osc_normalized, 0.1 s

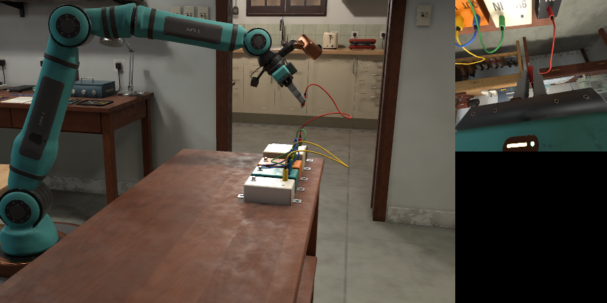R 765 544 221, 55 34 -76, -52 85 0, 10. Camera 1442 -791 452, -56 78 -26, 81 59 0

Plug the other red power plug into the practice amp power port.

[-0.011, 0.002, -0.086, 0.032, -0.039, -0.060, 0.90]
